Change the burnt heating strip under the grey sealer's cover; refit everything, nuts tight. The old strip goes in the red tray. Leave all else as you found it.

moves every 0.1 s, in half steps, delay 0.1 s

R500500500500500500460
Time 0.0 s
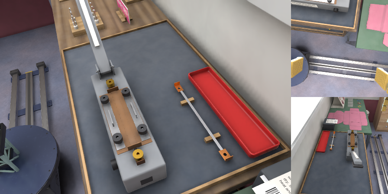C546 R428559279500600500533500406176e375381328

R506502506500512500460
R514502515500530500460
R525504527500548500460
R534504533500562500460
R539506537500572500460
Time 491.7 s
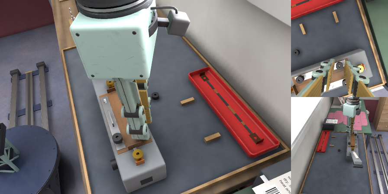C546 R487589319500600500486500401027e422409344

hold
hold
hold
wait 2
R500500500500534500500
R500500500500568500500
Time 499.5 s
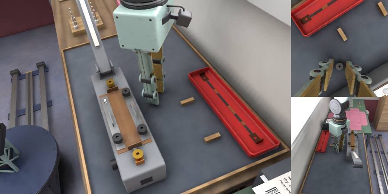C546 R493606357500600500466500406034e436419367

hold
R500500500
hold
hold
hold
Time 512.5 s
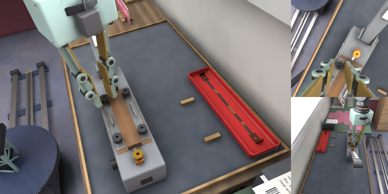C546 R465589341500600500575500566028e415398357

R500500500500502500472
hold
hold
hold
hold
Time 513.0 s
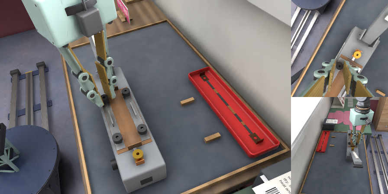C546 R465589341501600500575500567018e415398357

hold
hold
hold
R500500500500532500500
R500500500500566500500
R500500500500582500500
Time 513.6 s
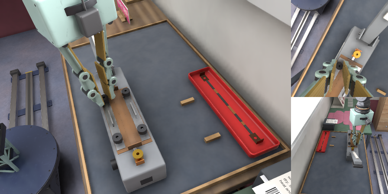C546 R465589341501600500580500560018e415398357

R500500500500582500500
R500500500500582500500
R500500500500582500500
R500500500500580500500
R500500500502580499500
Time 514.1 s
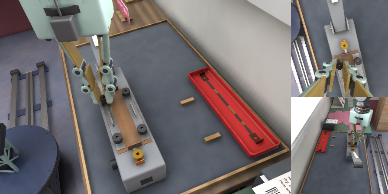C546 R465589341500600500599500488018e415398357

R500500500502582499500
R500500500500582500500
R500500500501580502500
R500500500500580500500
R500500500502582499500
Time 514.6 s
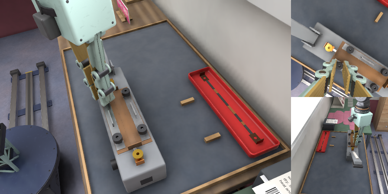C546 R465589341500600499565500424018e415398357

R500500500500582500500
R500500500500582500500
R500500500500582500500
R500500500500582500500
R500500500500580500500
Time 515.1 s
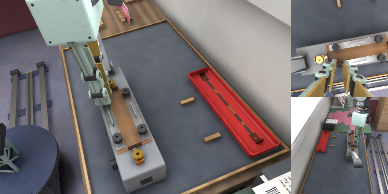C546 R465589341500600500495500400018e415398357

R500500500500580500500
R500500500500582500500
R500500500500582500500
R500500500500582500500
R500500500502582499500
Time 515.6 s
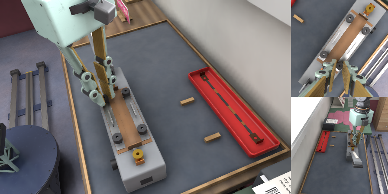C546 R465589342500600500428500431018e415398357

R500500500502582499500
R500500500500582500500
R500500500500582500500
R500500500500580500500
R500500500502580499500
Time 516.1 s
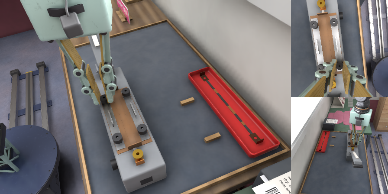C546 R465589342500600500400500500018e415398357

R500500500500582500500
R500500500500582500500
R500500500500582500500
R500500500502582499500
R500500500500582500500
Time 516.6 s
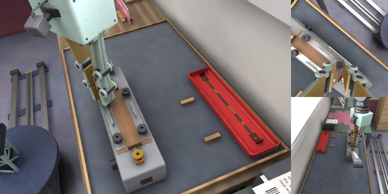C546 R465589342500600500427500568018e415398357

R500500500500580500500
R500500500500580500500
R500500500500582500510
R500500500500560500500
R500500500500528500500
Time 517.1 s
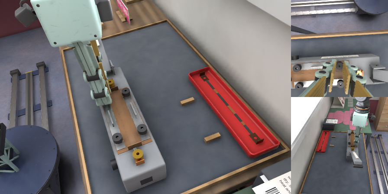C546 R465589341500600500493500600018e415398357

hold
hold
R500500500500478500500
R500500500500446500500
R500500500500424500500
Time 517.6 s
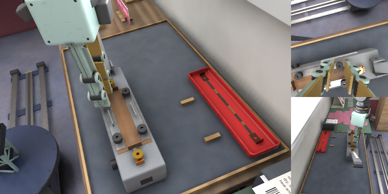C546 R465589341500600500500500600028e415398357

R500500500500418500500
R500500500500418500500
R500500500500418500500
R500500500500420500500
R500500500500420500500
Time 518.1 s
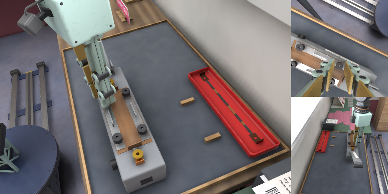C546 R465589341500600500433500574028e415398357

R500500500500418500500
R500500500500418500500
R500500500500418500500
R500500500500420500500
R500500500500418500500
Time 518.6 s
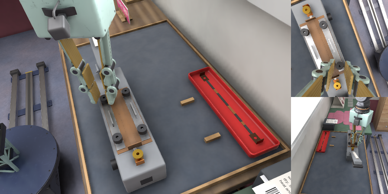C546 R465589342500600500400500509028e415398357

R500500500500418500500
R500500500500418500500
R500500500500420500500
R500500500500420500500
R500500500500418500500
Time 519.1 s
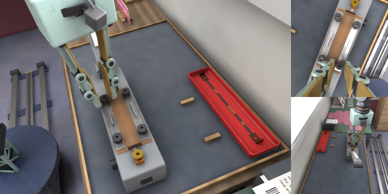C546 R465589342500600500422500438028e415398357

R500500500500418500500
R500500500500420500500
R502500499500420500500
R500500500498418501500
R500500500498418501500
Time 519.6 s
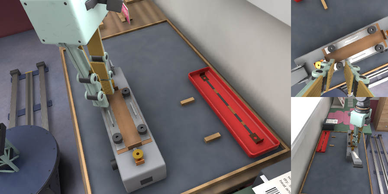C546 R465589342500600500485501401028e415398357

R500500500500418500500
R500500500500420500500
R500500500500420500500
R500500500500418500500
R499500498500418500500
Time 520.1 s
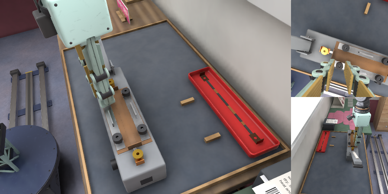C546 R465589342500600500557500418028e415398357

R500500500500418500500
R500500500500418500500
R500500500500420500500
R500500500500420500500
R500500500500418500500
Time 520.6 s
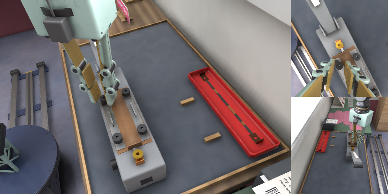C546 R465589341500600500598500479028e415398357

R500500500500418500500
R500500500500418500500
R500500500500420500500
R500500500500430500500
R500500500500458500500
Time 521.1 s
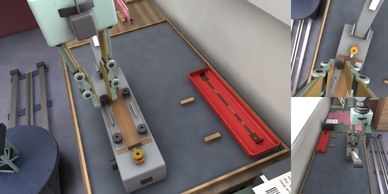C546 R465589341500600500585500552028e415398357

hold
hold
R500500500500502500472
hold
hold
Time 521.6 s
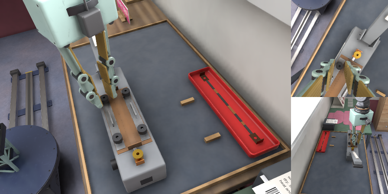C546 R465589341500600500574500567028e415398357

hold
hold
hold
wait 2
R500500500500534500500
R500500500500566500500
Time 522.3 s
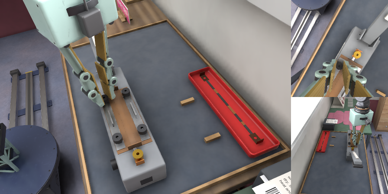C546 R465589341500600500575500567018e415398357

R500500500500580500500
R500500500500582500500
R500500500500582500500
R500500500500580500500
R500500500500582500500
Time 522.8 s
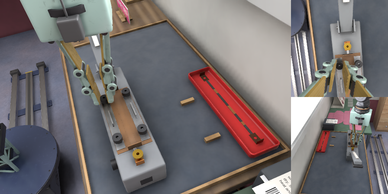C546 R465589341500600500600500504018e415398357

R500500500500582500500
R500500500500582500500
R500500500500580500500
R500500500500582500500
R500500500500582500500
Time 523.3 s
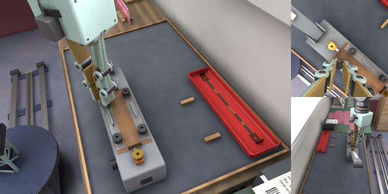C546 R465589341500600500575500434018e415398357

R500500500500582500500
R500500500500580500500
R500500500500580500500
R500500500500582500500
R500500500500582500500
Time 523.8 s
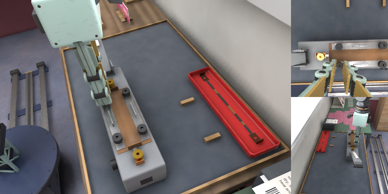C546 R465589341500600500510500401018e415398357

R500500500500582500500
R500500500500582500500
R500500500500582500500
R500500500500580500500
R500500500500580500500
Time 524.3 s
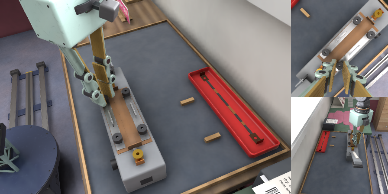C546 R465589342500600500439500421018e415398357

R500500500500582500500
R500500500500582500500
R500500500500582500500
R500500500500582500500
R500500500500580500500
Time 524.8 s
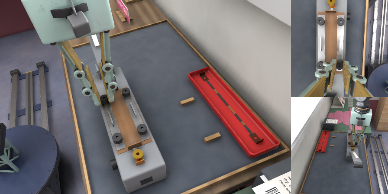C546 R465589342500600500401500484018e415398357

R500500500500580500500
R500500500500582500500
R500500500500582500500
R500500500500582500500
R500500500500582500500
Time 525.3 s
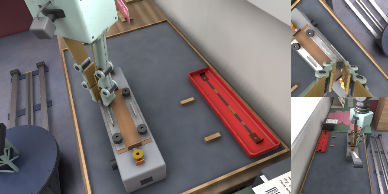C546 R465589342500600500417500556018e415398357

R500500500500580500500
R500500500500580500500
R500500500500582500500
R500500500500582500510
R500500500500560500509
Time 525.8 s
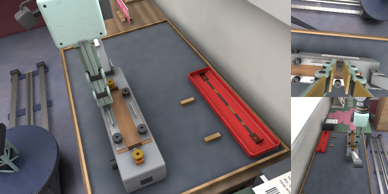C546 R465589342500600500478500598018e415398357

R500500500500528500500
hold
hold
R500500500500478500500
R500500500500446500500
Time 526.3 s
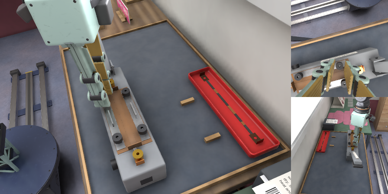C546 R465589342500600500506500600027e415398357

R500500500500424500500
R500500500500418500500
R500500500500418500500
R500500500500418500500
R500500500500418500500
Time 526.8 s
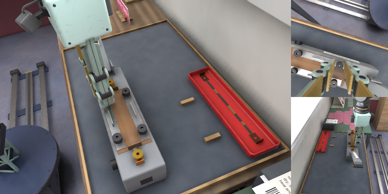C546 R465589341500600500445500584027e415398357

R500500500500418500500
R500500500500420500500
R500500500500420500500
R500500500500418500500
R500500500500418500500
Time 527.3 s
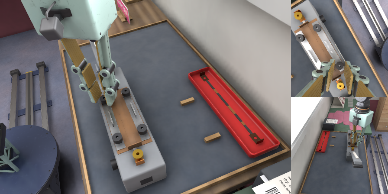C546 R465589342500600500403500524027e415398357

R500500500500418500500
R500500500500420500500
R500500500500420500500
R500500500500418500500
R500500500500418500500
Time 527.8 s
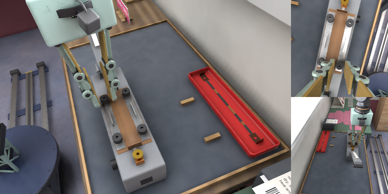C546 R465589342500600500413500451027e415398357

R500500500500418500500
R500500500500418500500
R498500501500418500500
R500500500500422500500
R500500500500446500500
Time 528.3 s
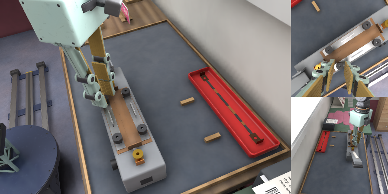C546 R465589342500600500471501404027e415398357

R500500500500478500500
hold
R500500500500500500473
hold
hold
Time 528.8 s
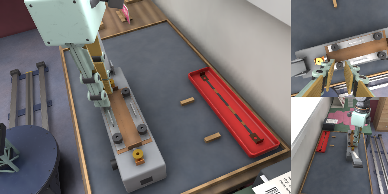C546 R465589342500600501495501400026e415398357

hold
hold
hold
R500498500
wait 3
R500498500500536500500
R500498500500570500500
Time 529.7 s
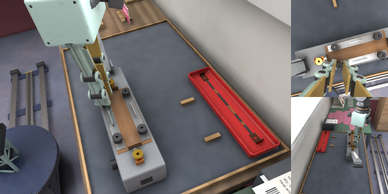C546 R465589341500600500495500400019e415399356

R500498500500584500500
R500498500500582500500
R500498500500582500500
R500498500500582500500
R500498500500582500500
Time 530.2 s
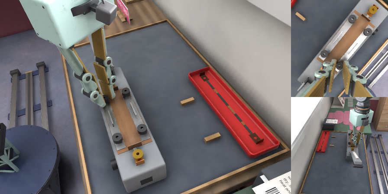C546 R465589341500600500431500427019e415398357

R500498500500584500500
R500498500500584500500
R500500500500584500500
R500498500500582500500
R500498500500582500500
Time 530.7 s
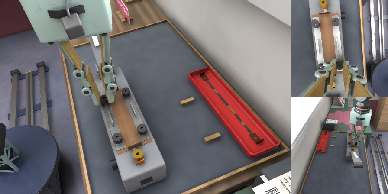C546 R465589342500600500400500496019e415398357

R500498500500584500500
R500500500500584500500
R500500500500578500500
R500498500500572500500
R500498500500568500500
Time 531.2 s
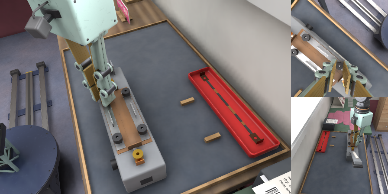C546 R465589342500600500425500566019e415398357

R500498500500566500500
R500498500502566499500
R500498500502566499500
R500498500500550500500
hold
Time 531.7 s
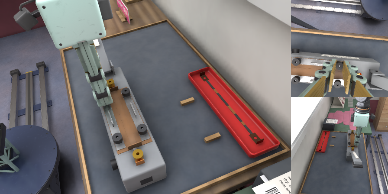C546 R465589341501600500476500597019e415398357

R500500500500506500500
hold
R500500500500502500500
hold
R500500500500502500510
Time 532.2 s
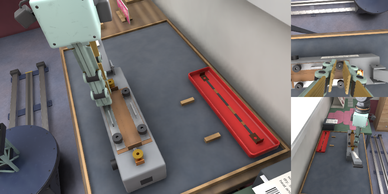C546 R465589341501600500486500599019e415398357

R500500500500500500508
R500500500500500500500
hold
hold
hold
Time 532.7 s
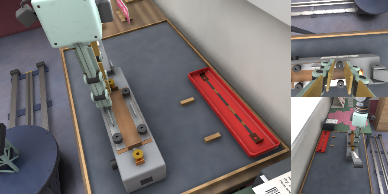C546 R465589341500600500486500599027e415399357

R500486500
R500474500
R500462500500498500500
R502460499500494500540
R508446493500490500540
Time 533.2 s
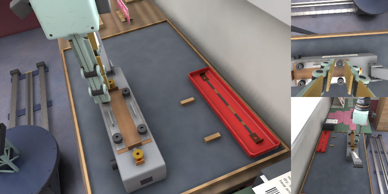C546 R465585341500600500485500599027e412395358

R516434483500486500540
R530430468501484502540
R538432458501484502540
R538442458501486502540
R531452467500488500540
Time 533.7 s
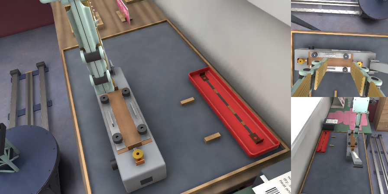C546 R470568336500600500473500596073e403388358

R523466477499490498533
R514480485
R508490493
R503498498498500501500
hold
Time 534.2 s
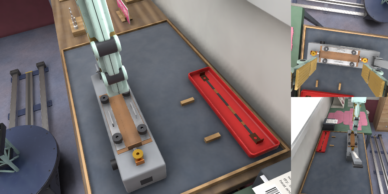C546 R476559330501600501467500594120e401387356

hold
R504512495500488500460
R512524488500474500460
R520540479500458500460
R524548474500446500460
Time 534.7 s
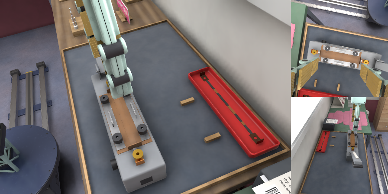C546 R477562329500600500458500591106e403389356

R527556472500436500460
R530558472499434498460
R528554473501438497464
R524550474499444498500
R520540479498456497500
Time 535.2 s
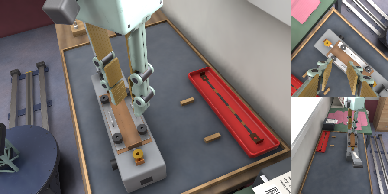C546 R484576322499600501417499555034e414400348

R513528487498470497500
R506518494499484498500
R502514496
R500508500499500498500
R500502500
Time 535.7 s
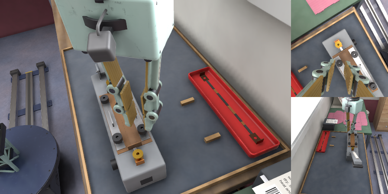C546 R487583319499600500405499533027e419406345

hold
hold
hold
R498512501
R498524501
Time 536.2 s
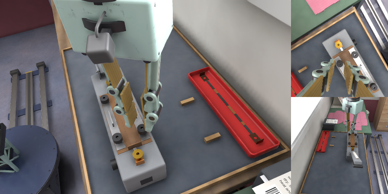C546 R487584319500600500406500533027e419406345

R500528500
R500522500
hold
hold
hold
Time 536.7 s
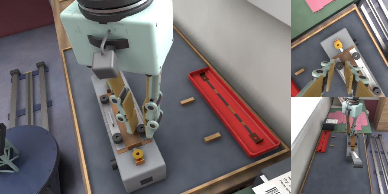C546 R487589319500600500406500533027e422409344

R500500500500500500473
hold
hold
hold
hold
hold
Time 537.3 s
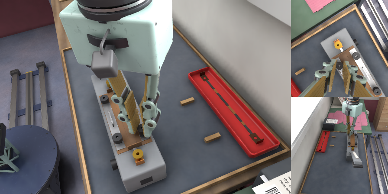C546 R487589319500600500406500533018e422409344

hold
hold
R500500500500524500500
R500500500500550500500
R500500500500562500500
R500500500500560500500
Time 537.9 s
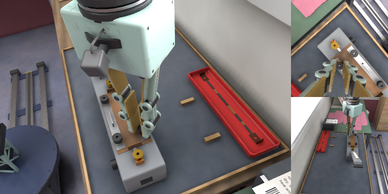C546 R487589319500600500415500553018e422409344

R500500500500540500500
hold
hold
hold
R500500500500502500510
R500500500500502500509
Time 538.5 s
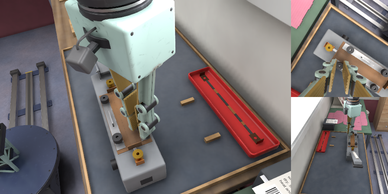C546 R487589319500600500429500571018e422409344

hold
hold
hold
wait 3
R500488500
R500474500
